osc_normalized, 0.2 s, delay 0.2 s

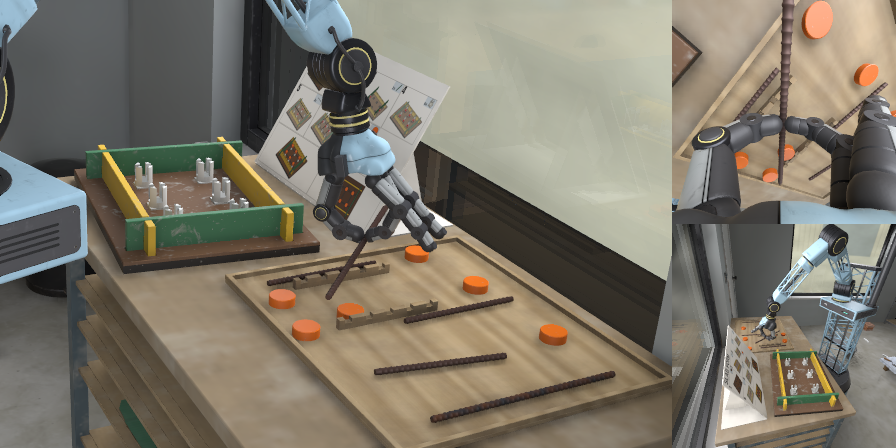R 727 -69 875, 7 -21 -98, 37 -90 22, 2, tips 0 -14 158, 30 110 169, 0 11 160, -30 111 168. Camera -492 -1059 1556, 70 60 -39, 67 -74 6

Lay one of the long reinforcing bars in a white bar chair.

[0.030, 0.289, 0.028, -0.032, -0.007, 0.129, 1.00, 0.000, 0.000, 0.000, 0.000, 0.000, 0.000, 0.000, -0.006, -0.006, 0.000, -0.008, 0.004]
